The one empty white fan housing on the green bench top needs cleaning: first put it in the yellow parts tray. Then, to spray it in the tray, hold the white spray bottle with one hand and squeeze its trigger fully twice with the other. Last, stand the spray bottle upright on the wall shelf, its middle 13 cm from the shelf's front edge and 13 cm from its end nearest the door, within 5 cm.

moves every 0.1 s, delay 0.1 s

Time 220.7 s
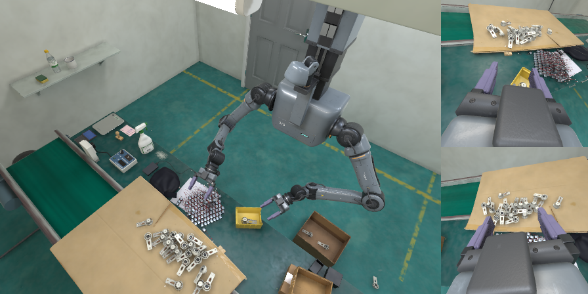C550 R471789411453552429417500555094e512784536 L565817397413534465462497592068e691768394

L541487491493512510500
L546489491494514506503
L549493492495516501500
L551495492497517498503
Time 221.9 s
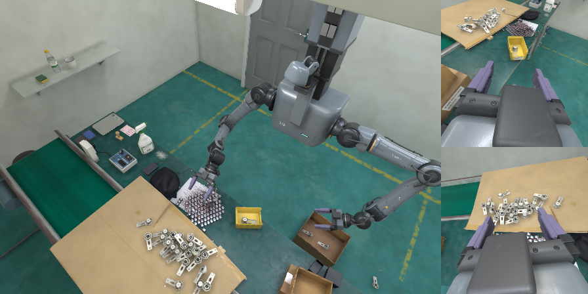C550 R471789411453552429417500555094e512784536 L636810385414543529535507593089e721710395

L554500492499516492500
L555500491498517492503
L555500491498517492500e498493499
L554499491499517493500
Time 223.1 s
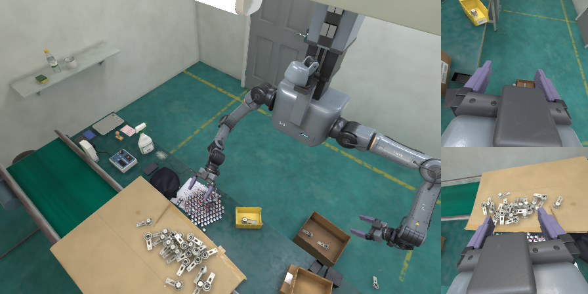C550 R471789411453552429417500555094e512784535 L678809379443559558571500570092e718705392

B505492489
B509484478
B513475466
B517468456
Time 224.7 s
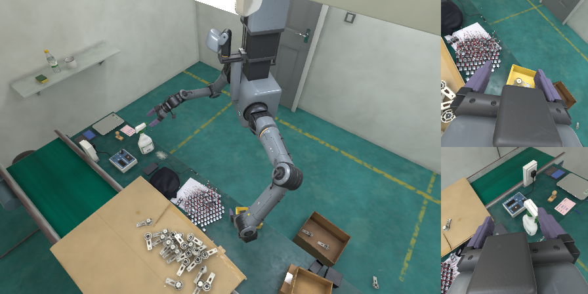C550 R379789560418552475471500596094e491784629 L518809404493559581600500508092e558705388

B516469457
B512476468
B509484478
B505493489
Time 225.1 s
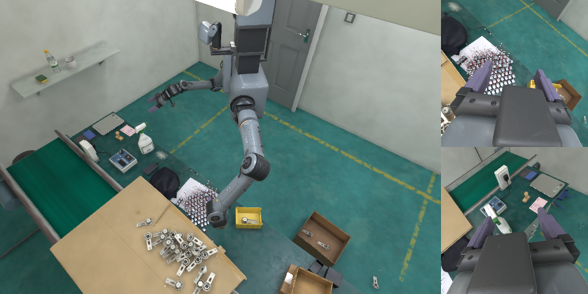C550 R375789589416552484481500598094e494784644 L496809418502559581600500497092e534705397

B503498494
B508498490
B518496478
B527493467
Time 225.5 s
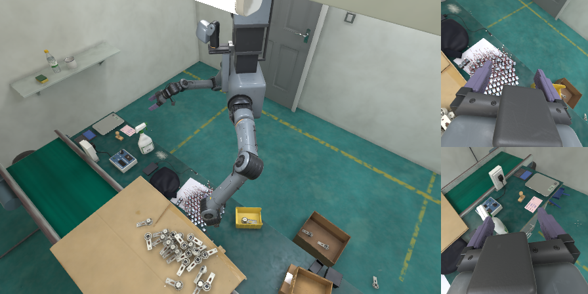C550 R374789594416552487485500599094e494784647 L489809419505559581600500494092e524705398

B535490457
B542488448
B547486440
B552484434
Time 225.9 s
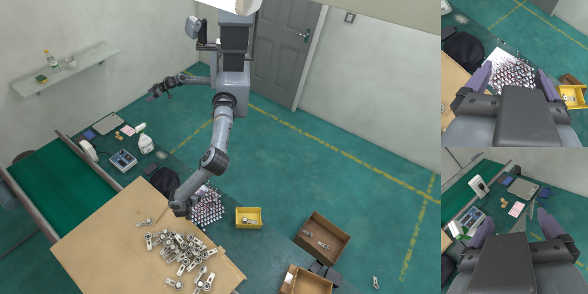C550 R364789628414552503503500600094e492784656 L445809435520559579597500476092e484705406

B556483429
B556477426
B555473424
B556473423
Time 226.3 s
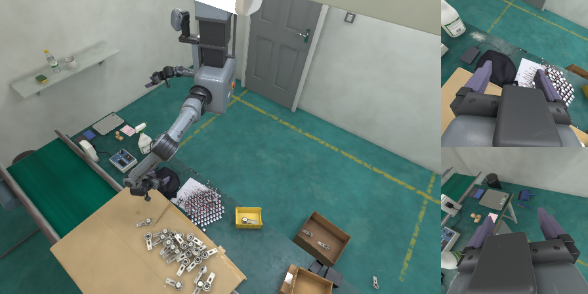C550 R362789668417552520523500597094e494784672 L403808462535559573590500457092e428705430

B557478425
B556482429
B552484433
B547486439
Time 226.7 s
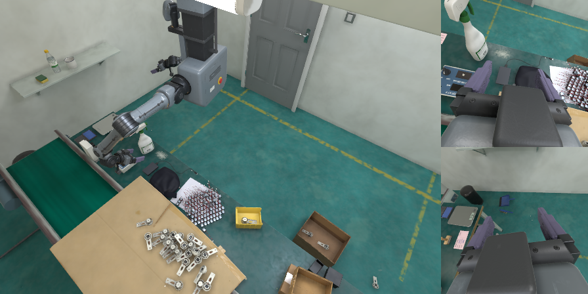C550 R369789711423552538544500590094e498784686 L362808502551559563578500438092e380705464

B542488446
B536490455
B528492465
B519495475
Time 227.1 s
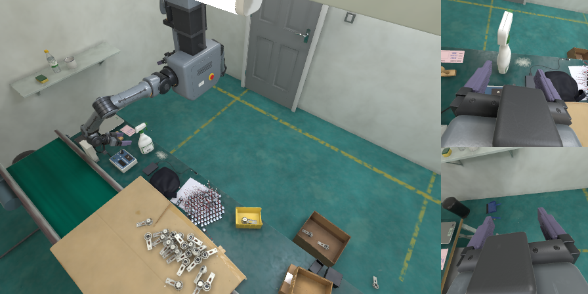C550 R379789740430552549558500582094e502784693 L340809534560559555568500426092e354705491

B511498486
hold
hold
hold
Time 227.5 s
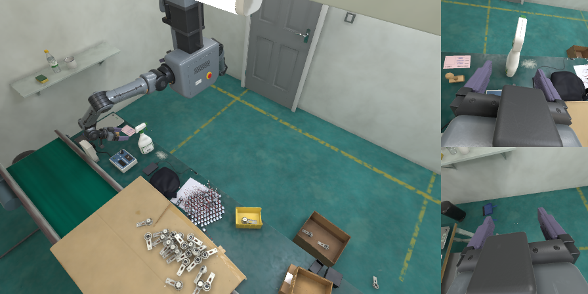C550 R380789741431552550559500581094e502784695 L338809536560559554567500425092e349705496

hold
hold
hold
hold
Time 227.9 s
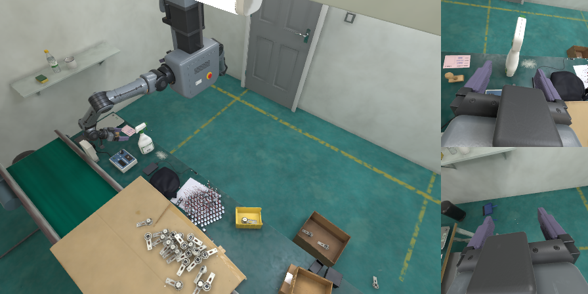C550 R380789742431552550559500581094e503784695 L339809536560559554567500425092e349705496

L505520504500501500500
L509541508500502500500
L512549511
L510548510500502500500
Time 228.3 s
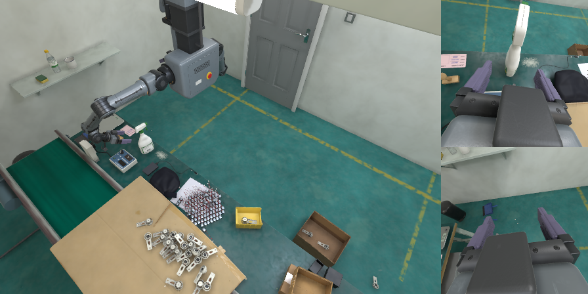C550 R380789742431552550559500581094e502784695 L342823539561558553565500424092e349721496

L510547509
L510543510500502500500
L506527506
hold
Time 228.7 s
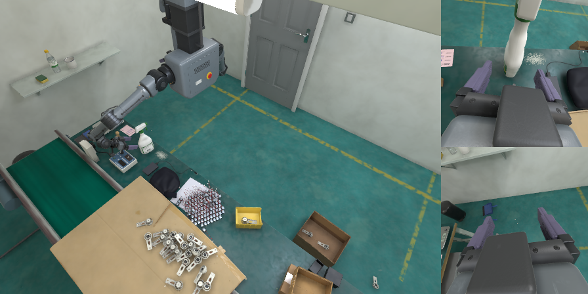C550 R380789742431552550559500581094e502784695 L346840543563558552563500423092e350741501

hold
hold
hold
hold
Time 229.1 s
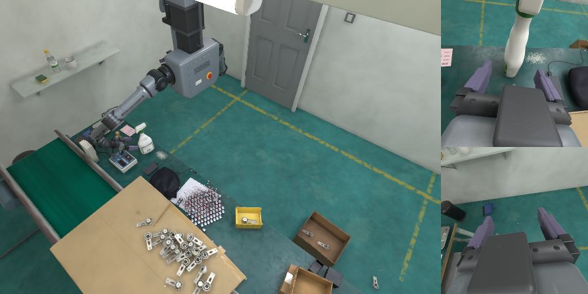C550 R380789742431552550559500581094e502784695 L346840543563558551563500423092e350741501

L510510508
L521519517500500501500
L526523522
L524522520
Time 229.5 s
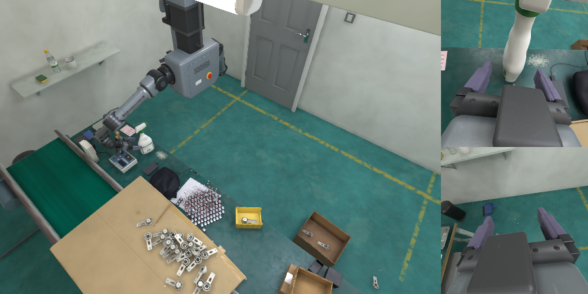C550 R380789742431552550559500581094e502784695 L353847549563559551563500422092e353744500

L520518517
L517515514
L513513511499500500500
L510510509
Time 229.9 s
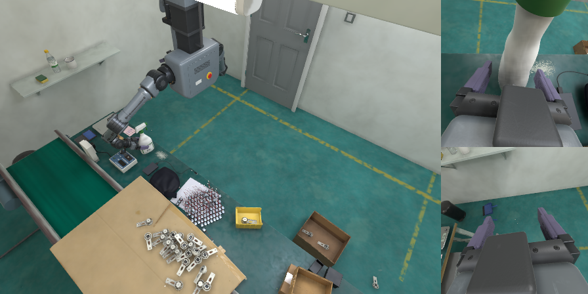C550 R380789742431552550559500581094e502784695 L361855555563559551563500423092e356750500

L506506505
hold
hold
L499499500500500500460
L499499500500500500460
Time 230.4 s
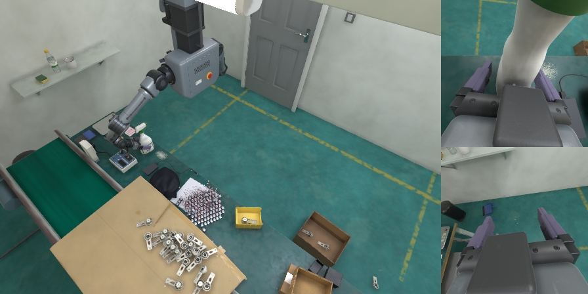C550 R380789742431552550559500581094e502784695 L362856557563559551563500422092e356751501

L500500500500500500460
hold
L500500500500500500460
L500500500500500500460
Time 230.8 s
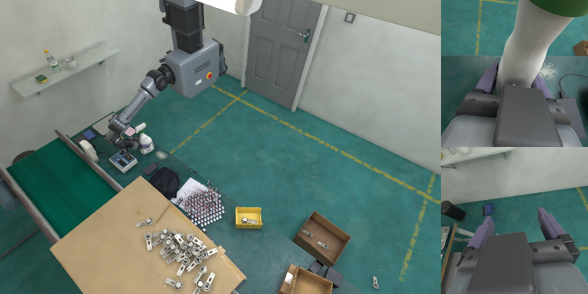C550 R380789742431552550559500581094e502784695 L362856557563559551563500422060e356751501

L500500500500500500490
L500500500500500500490
L500500500500500501490
hold
hold
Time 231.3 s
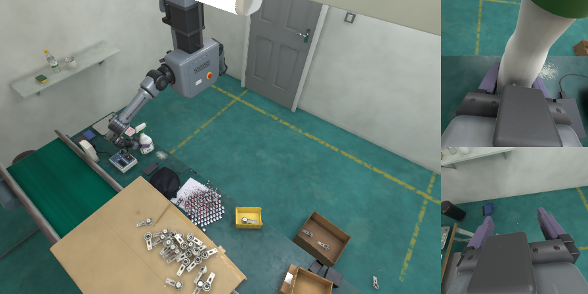C550 R380789742431552550559500581094e502784695 L362856557562559551563500422060e356751500

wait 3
L500488499
L500475499
L498460499
L497449499
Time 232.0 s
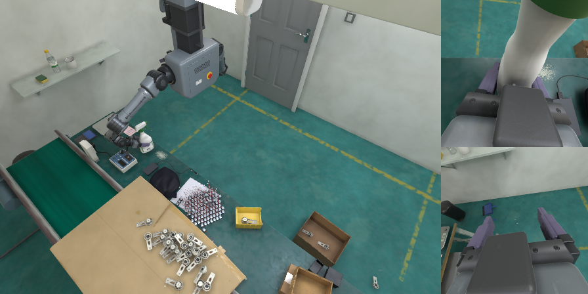C550 R380789742431552550559500581094e502784695 L363849557562560551563500423060e355741496

L498445500
L499447504501499499500
Re499500500 L499453516501496499500e481439515
L498461529501493499500e492459511
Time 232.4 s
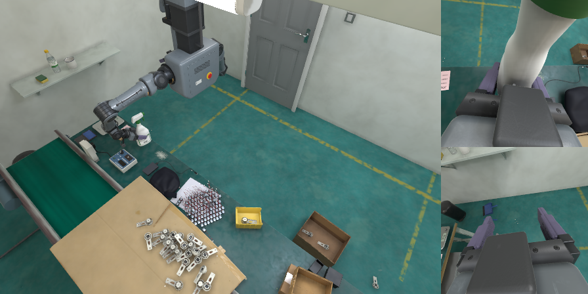C550 R380789742431552550559500581094e502784695 L362827558561560551564500423060e347711498

L496476542501489499500
L495489549501487499500
L494495553502486500500
L493497553501486500500
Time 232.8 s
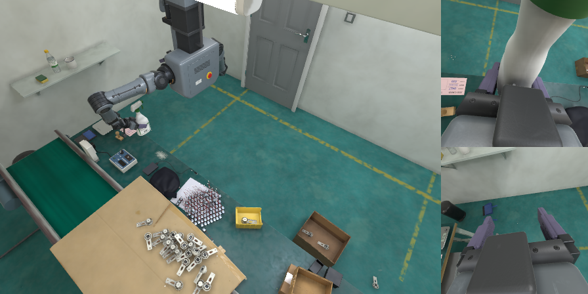C550 R380789742431552550559500581094e503784695 L361818578552560561576499435060e348711497

L493498553501486500500
L492497553501486501500
L493497552501486500500
L493497552501486500500
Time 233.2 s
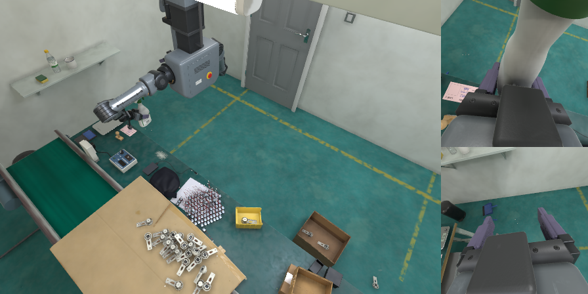C550 R380789742431552550559500581094e503784695 L358818601537560571588500453060e351729496

L493497553501486501500
L493497553501486500500
L493497552501486500500
L493497551501486500500
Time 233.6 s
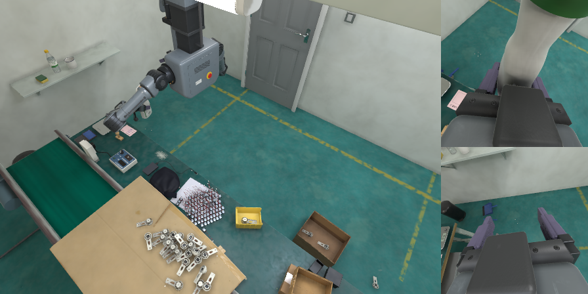C550 R380789742431552550559500581094e503784695 L356818624521559578596500474060e355751503

L493497551501486500500
L493497552501486501500
L494497552501486501500
L494497552501487500500
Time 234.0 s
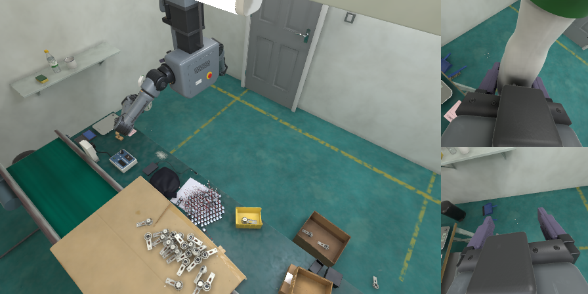C550 R380789742431552550559500581094e503784695 L353817647504559580600500495060e358770519

L494497551501487500500
L494496548501487500500
L497497529501492500500
L499498509
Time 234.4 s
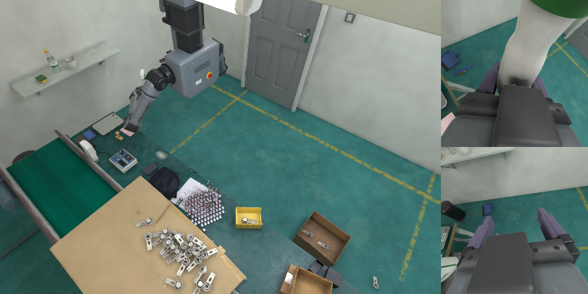C550 R380789742431552550559500581094e503784695 L351817669489559580599500514060e362782536

hold
hold
L500497501
B497500505
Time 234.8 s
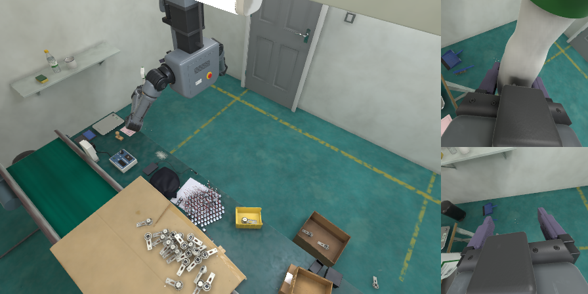C550 R380789741431552550559500581094e503784695 L351817669488559580599500515060e363782536

B493499513
B488498522
B483497531
B479497540
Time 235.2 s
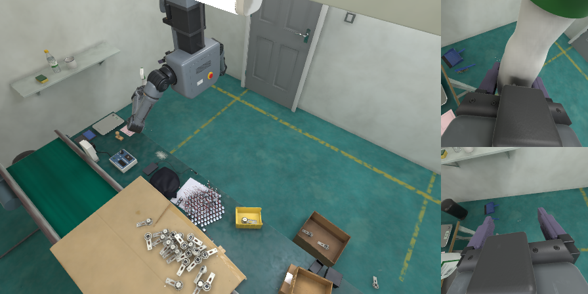C550 R375789734428552546554500584094e500784695 L351817660483559579598500521060e371782527

B475496548
B472495554
B469494560
B466494566
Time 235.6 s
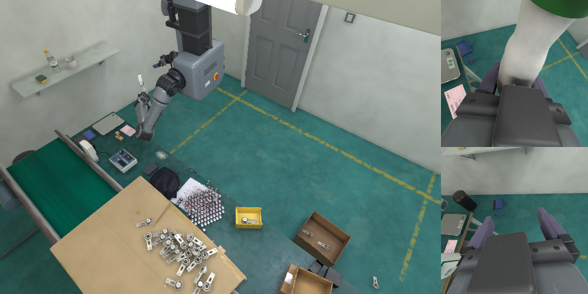C550 R365789715422552535541500591094e494784694 L352817638472559576594500535060e394782508

B463493571
B461493574
B460492577
B459492578
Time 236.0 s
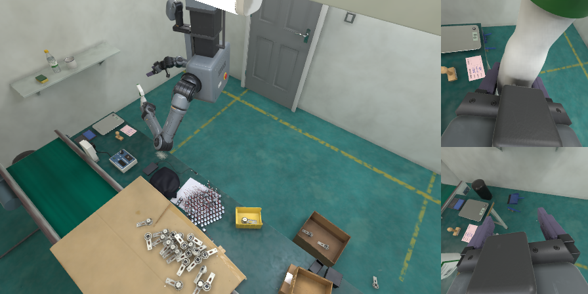C550 R356789679416552515517500599094e486784691 L362817601454559566582500557060e431782487

B459492579
B460492579
B460492577
B461493574
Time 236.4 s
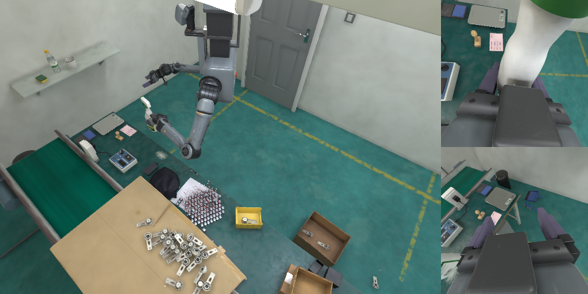C550 R355789643415552494492500600094e478784687 L380817569439559553566500575060e475782475

B464493570
B466493565
B469494559
B473496553
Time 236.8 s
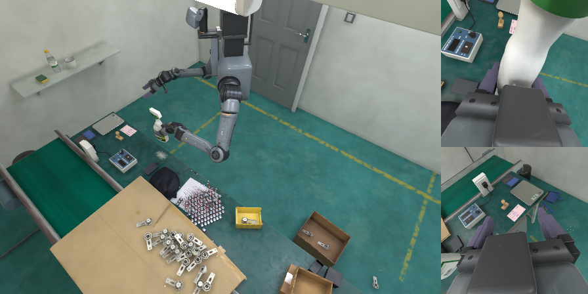C550 R360789617417552478474500597094e473784682 L398817549430559541551500586060e513782474

B476496546
B480497538
B485498529
B489499521
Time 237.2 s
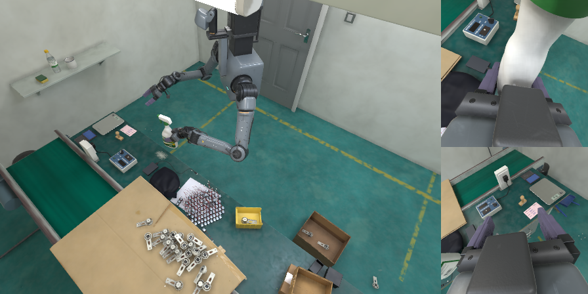C550 R368789597421552467461500592094e470784678 L415817535425559531538500593060e535782477

B494499512
B498500505
L498498500 B498503507
B495507515
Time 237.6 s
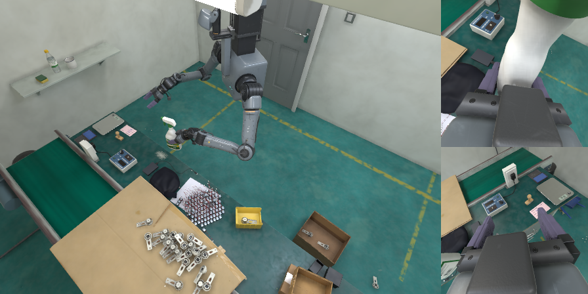C550 R369789593422552464458500591094e469784677 L418817532424558528535500594060e540782477

B492510525
B489514534
B486517542
B483520549
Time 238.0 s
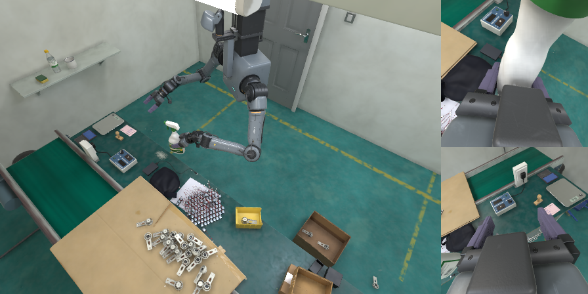C550 R375789572426552456449500586094e467784666 L431817517422559521526500597060e558782474

B481523556
B479525563
B478527568
B476529572
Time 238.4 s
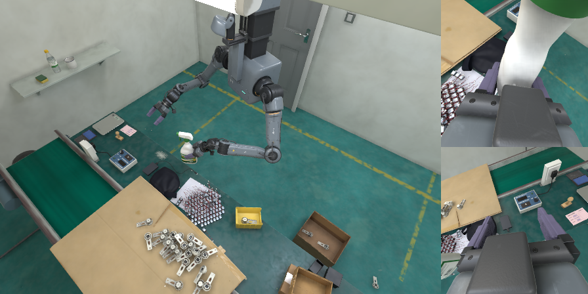C550 R394789535436552443434500575094e467784645 L459817491419559505507500600060e592782474

B474530575
B473531578
B473531579
B473531579
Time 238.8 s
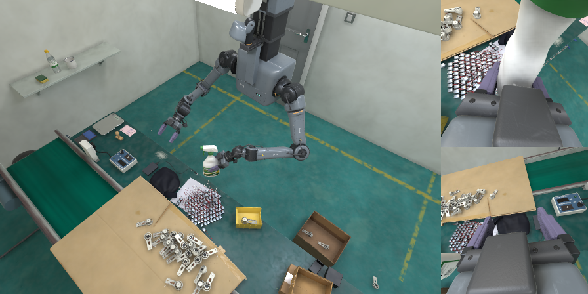C550 R423789500449552431419500559094e471784619 L495817470420559488486500599060e634782483

B474530578
B475530576
B475529573
B476528569
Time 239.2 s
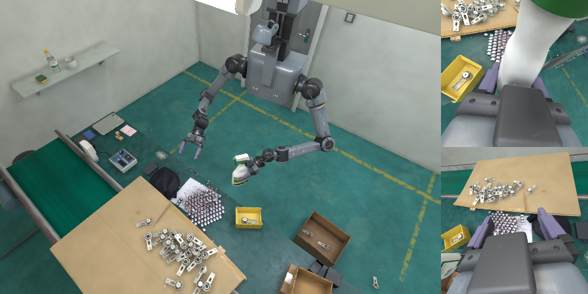C550 R464789467467552421408500538094e482784595 L541817456425559469462500593060e672782501

B479525565
B481523558
B483521552
B486518544
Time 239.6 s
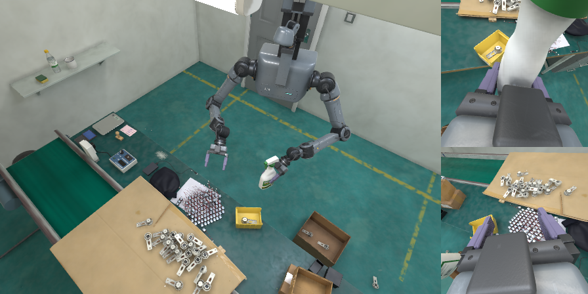C550 R501789449483552416402500520094e494784578 L579817453432559455445500584060e698782522

B488515536
B491511528
B494507519
B497504510
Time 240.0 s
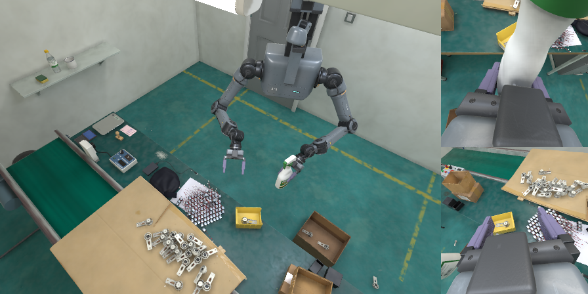C550 R524789442492552415400500509094e501784571 L601817455438559448436500577060e709782533

hold
hold
hold
hold
